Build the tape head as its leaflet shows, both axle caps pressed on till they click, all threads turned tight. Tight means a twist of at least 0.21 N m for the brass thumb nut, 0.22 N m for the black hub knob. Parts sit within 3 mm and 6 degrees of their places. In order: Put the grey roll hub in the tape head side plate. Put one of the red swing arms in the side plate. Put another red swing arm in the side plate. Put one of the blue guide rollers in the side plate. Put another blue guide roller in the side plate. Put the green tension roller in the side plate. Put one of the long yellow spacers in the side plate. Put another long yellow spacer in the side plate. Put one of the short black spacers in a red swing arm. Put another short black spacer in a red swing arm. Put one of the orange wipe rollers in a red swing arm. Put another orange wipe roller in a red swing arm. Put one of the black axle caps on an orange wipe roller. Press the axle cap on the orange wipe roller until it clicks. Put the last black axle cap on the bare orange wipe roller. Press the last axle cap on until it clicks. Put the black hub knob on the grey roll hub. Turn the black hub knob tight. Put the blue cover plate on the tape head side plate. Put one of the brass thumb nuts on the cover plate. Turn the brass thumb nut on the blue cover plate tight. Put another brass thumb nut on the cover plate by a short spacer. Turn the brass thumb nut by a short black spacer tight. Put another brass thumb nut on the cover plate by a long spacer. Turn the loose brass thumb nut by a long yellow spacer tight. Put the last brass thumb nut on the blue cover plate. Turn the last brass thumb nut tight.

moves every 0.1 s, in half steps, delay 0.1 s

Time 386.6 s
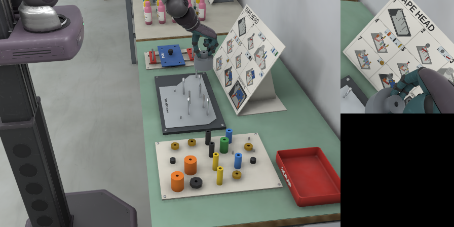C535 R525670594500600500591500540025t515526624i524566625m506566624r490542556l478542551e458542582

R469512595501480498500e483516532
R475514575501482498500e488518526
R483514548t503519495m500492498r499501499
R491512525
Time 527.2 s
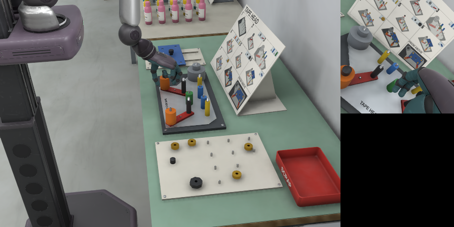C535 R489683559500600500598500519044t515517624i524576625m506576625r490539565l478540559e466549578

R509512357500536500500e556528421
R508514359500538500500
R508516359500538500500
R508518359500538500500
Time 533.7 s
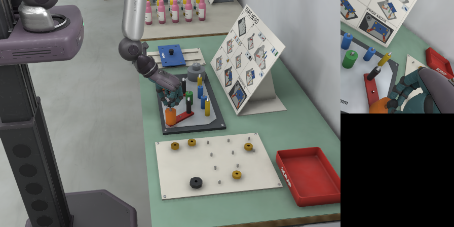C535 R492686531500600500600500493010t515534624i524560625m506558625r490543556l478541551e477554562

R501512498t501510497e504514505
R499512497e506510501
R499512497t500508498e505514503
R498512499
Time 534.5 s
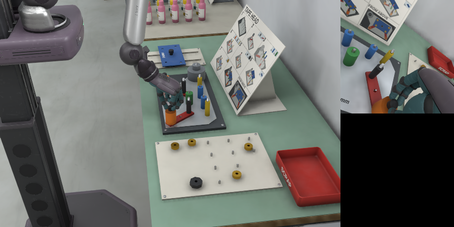C535 R492690531500600500600500493010t514534624i524560625m506558625r490543556l478541551e478558564

Rt501505499i499497499
Rr500500501l500500501
hold
Ri499496499
Rt501503499i500498499m500499500
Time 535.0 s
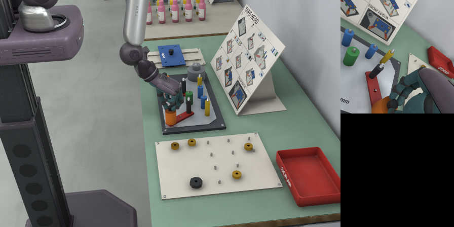C535 R492690531500600500600500493011t514533624i524560625m506558625r490543557l478542552e478559564

R497498501t500500499i501500500m500499500r500500499l500500499
R497496501t500498500i500502500m500502500
Rt500496500i500504500m500504500
Rt500492500i500508500m500510500r500499502l500500501
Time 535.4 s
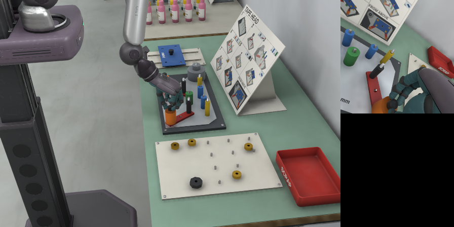C535 R492689532500600500600500493014t514532624i524561625m506559625r490542557l478542551e478559564

R498498499t500494500i500506500m500510500r500500504l500500503
R498488499m500506500r500499503l501499504
R498474499t501499500i499501500r500499506l501498506
R511468497
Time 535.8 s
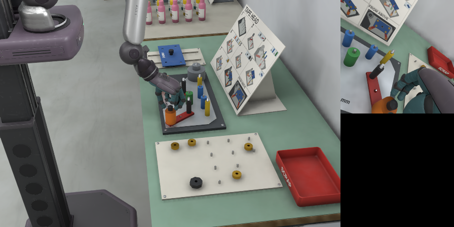C535 R492689532500600500600500493028t514525624i524568625m506569625r490542560l478541555e478558564

R532474495r500499505l501499503
R540488494r500500502
R530500496r500500502l500500501
R513506498l500500501
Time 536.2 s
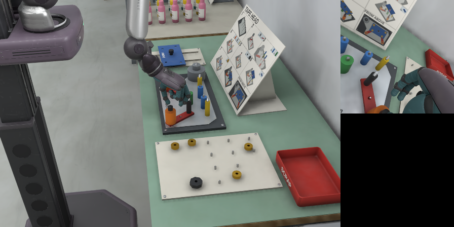C535 R497685531500600500600500493028t515525624i523568625m506569625r490540565l479539559e476553562

R503512499
R498516499
R498522499
R496524498
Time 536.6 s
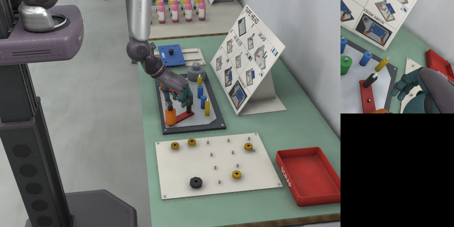C535 R498686531500600500600500493028t515525624i523568625m506569625r490541566l479539560e477554562

hold
R498516499
R498504499
R498494499t500500502
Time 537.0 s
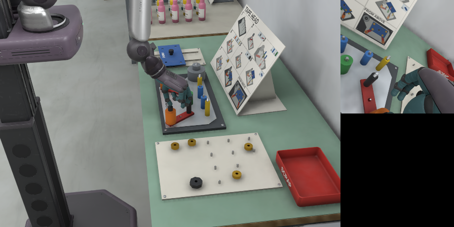C535 R498687531499600500600501493028t515526623i523568625m506569625r490541566l479539560e477554561

R498488499
R485486499t500500501
R464490499
R455502499t500500499e501516514
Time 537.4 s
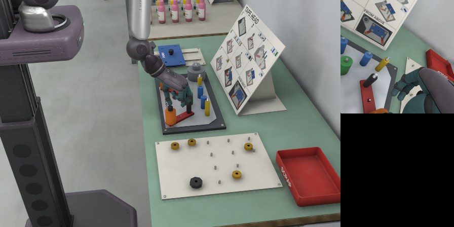C535 R497685532499600500600501493028t515525625i523568625m506569625r490541566l479539560e477553561

R466516500e508530511
R484526500e510536510
R494528499e512534504
R496522498e510526503
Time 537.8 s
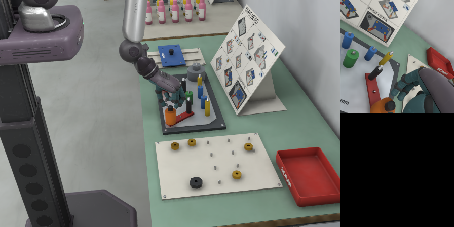C535 R492688532500600500600500493028t515526624i523568625m506569625r490541566l479539560e477556563

Re505512503
hold
hold
hold
Rt500504500i500495500m501495500
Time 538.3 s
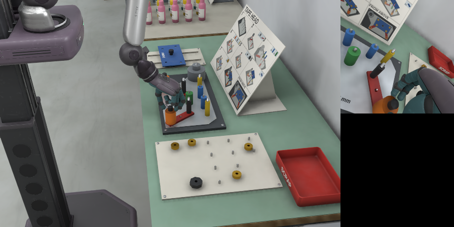C535 R492690532500600500600500493028t515525624i523568625m506569625r490541566l479539560e478559564

hold
Rt500504500i500495500m500495500
Rt500504500i500495500m500495500
Ri500495500m500495500
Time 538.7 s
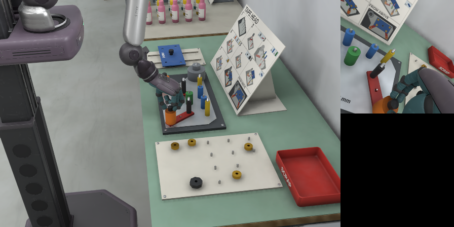C535 R492690532500600500600500493019t515530624i523563625m506563625r490541566l479539560e478559564

Rt500504500
Rt500501500i500499500m500499500
Rt500504499i500498499m500498499r500500499l500500499
Rt501508497i499495498m499496498r500500497l500500497
Rt501510497i499494498m499495498l501500497
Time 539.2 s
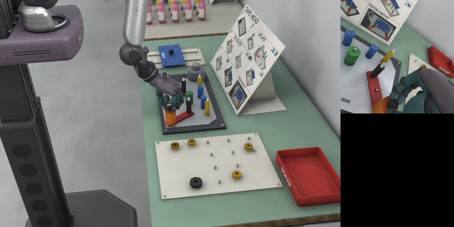C535 R492690532500600500600500493012t515533624i524560626m507560625r490541566l479539559e478559564

R499498497t501510497i499493498m499494497r500500497
R499494497m500494498r500500497l501501498
R499492497m500495498l501500498
Rr500500497l500500498
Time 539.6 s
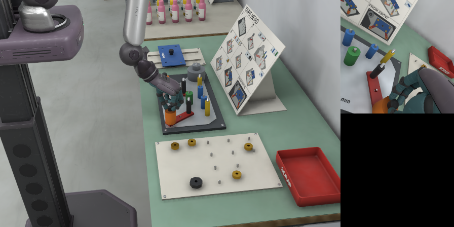C535 R492690532500600500600500493010t515534624i524559625m506559625r490541562l479540556e478559564

Rr500500497l500500498
hold
Rr500501497l500501498
hold
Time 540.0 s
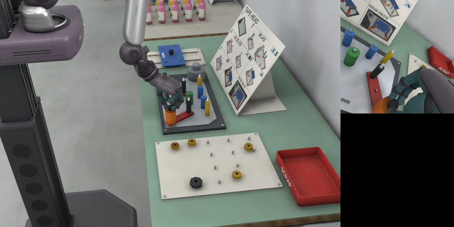C535 R492689532500600500600500493010t515534624i524559625m506559625r490540559l479540553e478558564

R498498499t500507498i499495499m500497499
R498500499t500502500i500498500m500499500r500499501l500500501
R498502499t500499500i500501500m500501500
R498504499t500497500i500503500m500503500l500499501
R498498499t500495500i500505500m500505500
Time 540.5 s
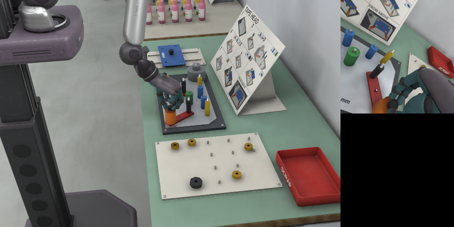C535 R492690532500600500600500493012t515532624i524560626m506559626r491540558l479540553e478559564

R499482497500504500500t500483500i500517500m500516500r500500502l500500502
R501464489500508500500t500477500i500523500m500520500l500500502
R507460463500514500500t500482500m500520500r499501504
R515466431500520500500i499510499r500500504l500500502
